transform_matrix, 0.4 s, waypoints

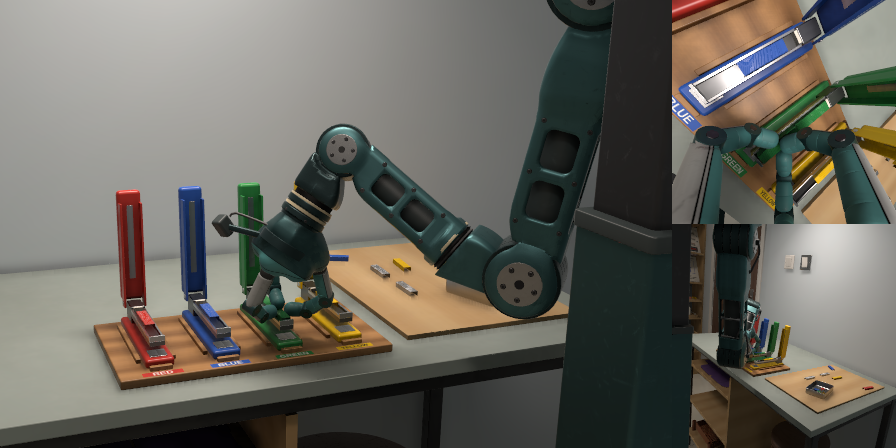R 341 269 48, 43 0 -90, 46 -86 22, 7, tips 0 -16 136, 4 2 135, -13 8 136. Base. Camera -759 659 473, 89 -38 -25, -39 -92 3
matrix: 0.777 0.456 0.433 0.341 0.506 -0.863 0.002 0.269 0.374 0.218 -0.901 0.048; gripper: 0.007; thumb: 0.000 -0.016 0.136; index: 0.004 0.002 0.135; middle: -0.013 0.008 0.136
base: 0.000 0.000 0.000

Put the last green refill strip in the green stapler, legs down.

matrix: 0.777 0.456 0.433 0.341 0.506 -0.863 0.001 0.268 0.374 0.218 -0.901 0.058; gripper: 0.014; thumb: 0.000 -0.020 0.136; index: 0.008 0.004 0.135; middle: -0.017 0.010 0.135
